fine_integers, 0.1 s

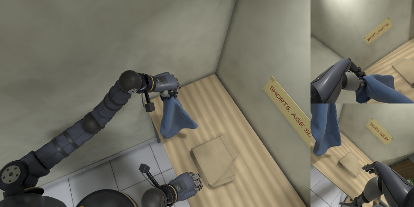R 575 -93 1081, 0 0 -100, 100 0 0, 96, tips 15 -12 123, 21 106 124, 4 106 125, -13 107 122, -28 104 102. L 720 189 1199, 19 -3 -98, -98 11 -19, 0, tips 15 -38 125, 22 -51 126, 6 -52 126, -13 -47 122, -27 -49 109. Base. Camera 512 -156 1916, 16 43 -89, 86 -50 -9
57504,-9334,108053,-22211,-22211,13,9600,1494,-1202,12307,2112,10563,12425,394,10631,12533,-1255,10666,12163,-2815,10434,10224,71953,18894,119929,-20076,22511,-2260,0,1457,-3792,12517,2180,-5144,12602,560,-5169,12646,-1262,-4704,12163,-2720,-4905,10930,0,0,0

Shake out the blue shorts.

57490,-9328,108126,-22209,-22216,3,9600,1492,-1200,12307,2112,10562,12425,393,10631,12533,-1256,10666,12164,-2816,10434,10224,71709,18604,119275,-20728,22846,-1114,0,1968,-7667,10484,1901,-2825,11521,505,-3934,12004,-1241,-4693,12112,-2703,-4953,10927,0,0,0
